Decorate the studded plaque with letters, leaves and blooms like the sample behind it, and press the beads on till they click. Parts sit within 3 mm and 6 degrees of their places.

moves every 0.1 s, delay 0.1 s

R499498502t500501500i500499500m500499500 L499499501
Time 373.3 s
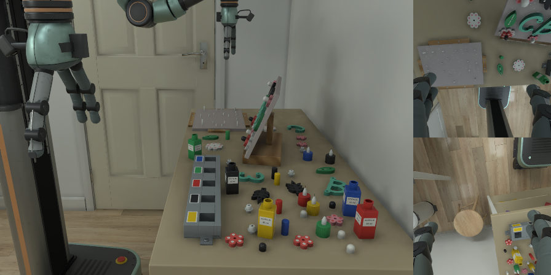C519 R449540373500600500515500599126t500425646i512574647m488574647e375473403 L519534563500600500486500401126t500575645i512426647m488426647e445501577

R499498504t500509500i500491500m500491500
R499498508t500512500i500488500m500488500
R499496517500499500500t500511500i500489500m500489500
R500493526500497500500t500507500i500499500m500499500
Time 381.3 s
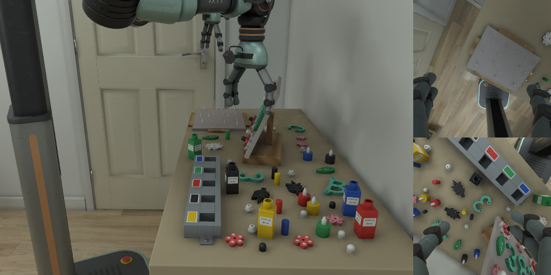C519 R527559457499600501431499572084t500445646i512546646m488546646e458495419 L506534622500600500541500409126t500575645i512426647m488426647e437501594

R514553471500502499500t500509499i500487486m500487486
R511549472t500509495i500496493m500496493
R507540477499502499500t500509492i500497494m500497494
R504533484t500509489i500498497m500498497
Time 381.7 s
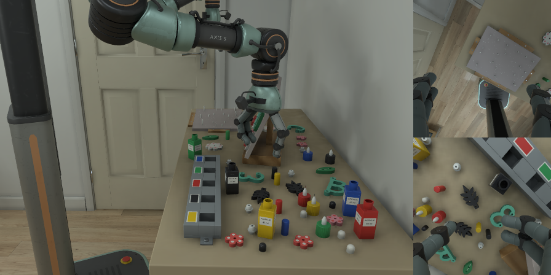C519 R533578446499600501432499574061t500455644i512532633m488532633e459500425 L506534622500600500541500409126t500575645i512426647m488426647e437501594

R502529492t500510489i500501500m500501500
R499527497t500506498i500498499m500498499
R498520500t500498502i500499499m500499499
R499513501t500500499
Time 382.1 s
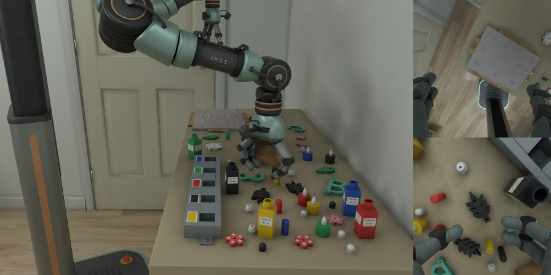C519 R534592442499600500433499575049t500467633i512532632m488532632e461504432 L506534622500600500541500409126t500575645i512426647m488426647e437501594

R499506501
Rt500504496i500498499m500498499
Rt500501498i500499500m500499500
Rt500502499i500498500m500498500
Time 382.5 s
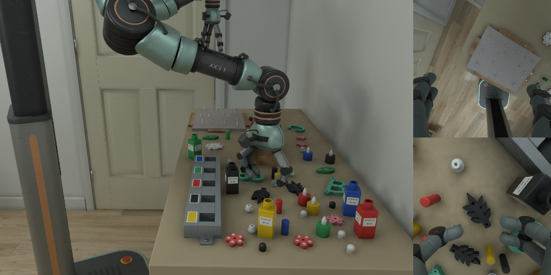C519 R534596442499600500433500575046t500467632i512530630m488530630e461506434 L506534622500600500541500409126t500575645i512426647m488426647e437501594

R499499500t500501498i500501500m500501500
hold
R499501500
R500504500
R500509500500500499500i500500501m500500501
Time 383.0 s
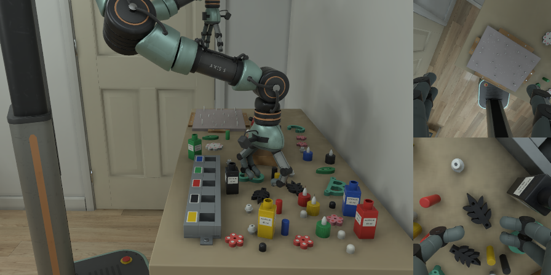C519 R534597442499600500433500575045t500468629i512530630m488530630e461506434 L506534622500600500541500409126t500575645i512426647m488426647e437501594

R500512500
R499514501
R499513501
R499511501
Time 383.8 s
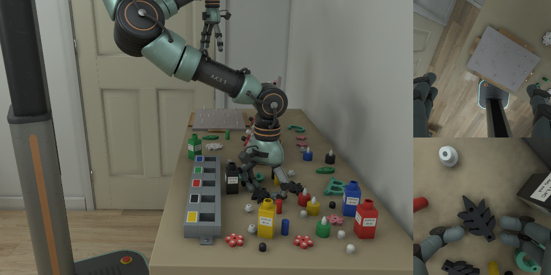C519 R534605442500600500433500575045t500469629i512530631m488530631e465508441 L506534622500600500541500409126t500575645i512426647m488426647e437501594

Ri500501500m500501500
hold
Rt500506500i500495500m500495500
Rm500495500
hold
Rt500503500i500495500m500495500
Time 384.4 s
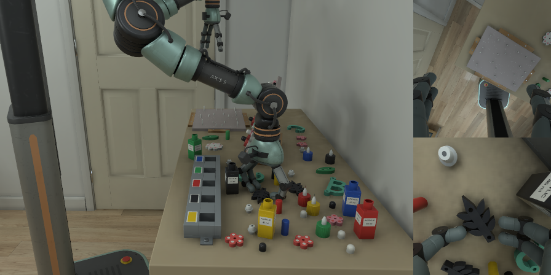C519 R534605442500600500433500575038t500472629i512527630m488527630e465508441 L506534622500600500541500409126t500575645i512426647m488426647e437501594

Rt500502500i500495500m500495500
Rt500499500
Ri500499500m500501500
Rt500501498m500499499
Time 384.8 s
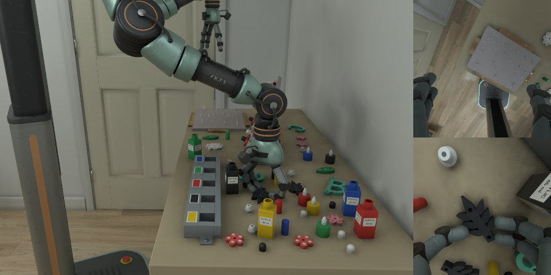C519 R534606442500600500433500575033t500473630i512523630m488523630e465508441 L506534622500600500541500409126t500575645i512426647m488426647e437501594

Rt500503498i500499499
hold
R499497500t500504499i500497499m500497499
R499494500m500497500
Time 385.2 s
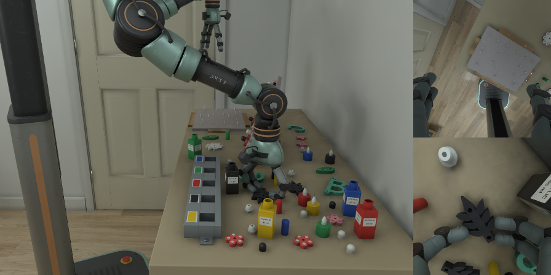C519 R534606442500600500433500575033t500474628i512523630m488524630e465508441 L506534622500600500541500409126t500575645i512426647m488426647e437501594

R499487500
R499478501
R499466501i500496500m500497499
R499454502
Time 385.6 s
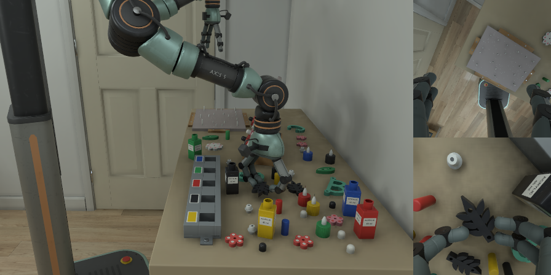C519 R534597442500600500433501575032t500475629i512523630m488523631e461506435 L506534622500600500541500409126t500575645i512426647m488426647e437501594

R500445504501501500500
R502440507501502500500
R503439510500503501500
R505439513500505501500
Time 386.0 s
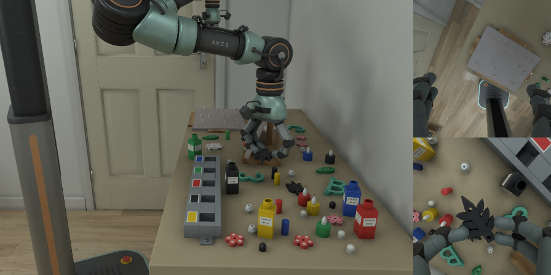C519 R535577443501600500435501576031t500475629i512523631m488523630e460500425 L506534622500600500541500409126t500575645i512426647m488426647e437501594

R505439516500507500500
R504441517501508500500
R502446516501509500500
R501454512500508500500
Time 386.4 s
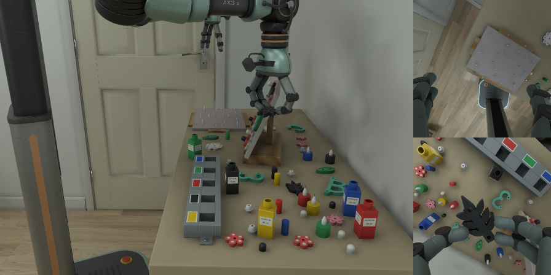C519 R538550451501600500444500583031t500475629i512523631m488523630e465488416 L506534622500600500541500409126t500575645i512426647m488426647e437501594

R499466508500507501500
R499477505500505501500
R498489503500503500500
R498495502
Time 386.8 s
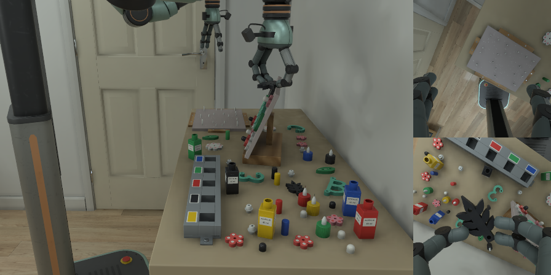C519 R538541453500600500450500587031t500475629i512523631m488523630e468484414 L506534622500600500541500409126t500575645i512426647m488426647e437501594

R498498501
hold
hold
B501501503
Rt500503500i500496498m500496499 B502503511
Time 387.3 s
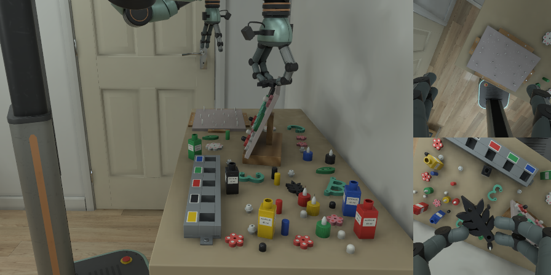C519 R538540453500600500451500587031t500475629i512523631m488523630e468484414 L506534622500600500541500409126t500575645i512426647m488426647e437501594

B504507523
B507510535
B510514546
B511517557
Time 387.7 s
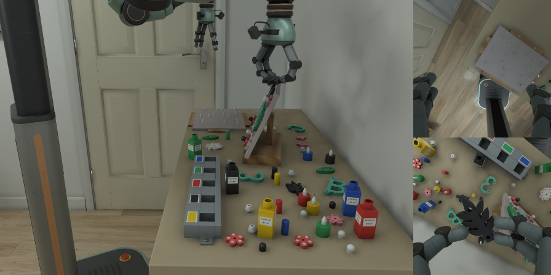C519 R543540467500600500444500583031t500474630i512522630m488522630e474484422 L499534633500600500548500412126t500575645i512426647m488426647e433501599

B512520566
R498498500 B514522573
B515523576
B515524580
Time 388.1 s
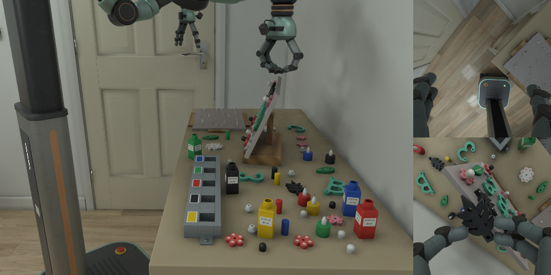C519 R552540507500600500429500571031t500474630i512522630m488522630e492484447 L476534662500600500564500423126t500575645i512426647m488426647e418501614

B515525581
B515525581
B514524578
B513522572
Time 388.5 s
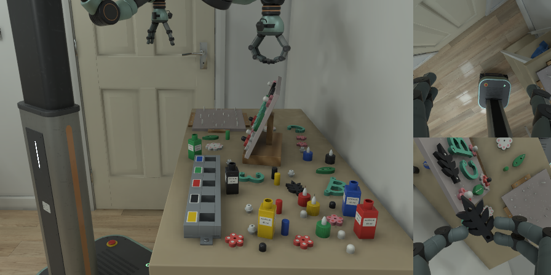C519 R551540556500600500415500552031t500474630i512522630m488522630e507484484 L442534689500600500580500440126t500575645i512426647m488426647e397501629

B512520566
B511517557
B509513548
B507510536
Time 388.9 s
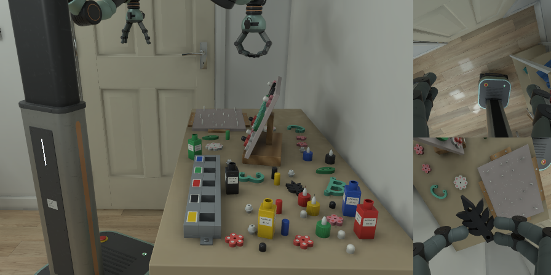C519 R542540593501600500407501536031t500474630i512522630m488522630e513484516 L411534704500600499590500456126t500575645i512426647m488426647e377501637

B505507524
B502503511
hold
hold
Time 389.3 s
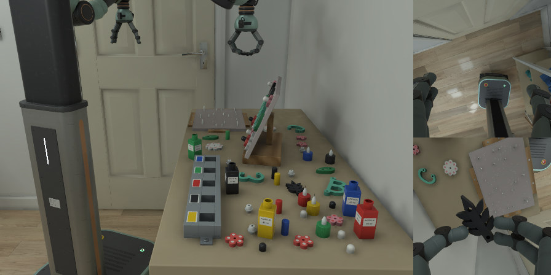C519 R538540605501600500405501530031t500474630i512522630m488522630e514484529 L400534708500600499592500461126t500575645i512426647m488426647e369501639

hold
hold
hold
hold
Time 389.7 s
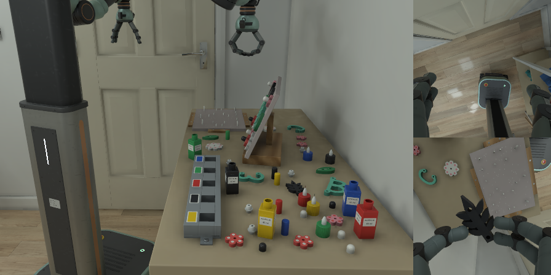C519 R539540604500600500405500531031t500474630i512522630m488522630e514484528 L401534707500600500592500461126t500575645i512426647m488426647e369501639

hold
hold
hold
hold
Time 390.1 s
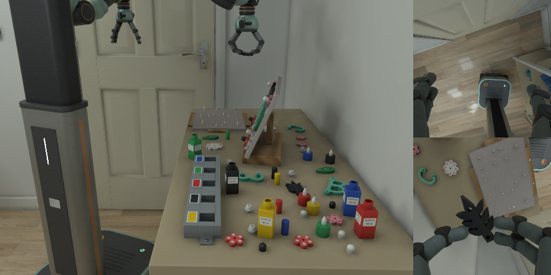C519 R539540605500600500405500531031t500474630i512522630m488522630e514484529 L401534708500600500592500461126t500575645i512426647m488426647e369501639

R498503500500502500500
R497510502500505500500
R495522505500507500500
R494533507500509500500
